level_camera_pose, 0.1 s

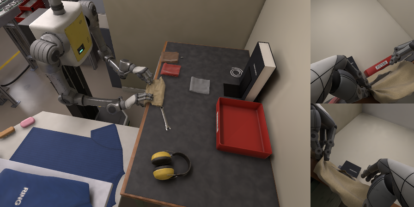R -57 919 752, 91 39 11, 40 -92 -1, 93, tips 10 -4 134, 25 106 136, 7 105 135, -12 106 132. L -44 886 893, 63 63 -44, -58 77 27, 0, tips 17 -43 135, 29 -52 135, 8 -54 136, -11 -48 129. Base. Camera 1820, -1 78 62, 100 1 0
R486730438591539511540408499093t500500500i500500500m500500500r500500500 L489721473563563456442577527000t500500500i500500500m500500500r500500500 B500500500

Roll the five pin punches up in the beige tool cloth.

R486729438591539511540408499088t500506500i500496500m500498500r500495500 L489722473563563456442577527000t504471487i491515494m498509495
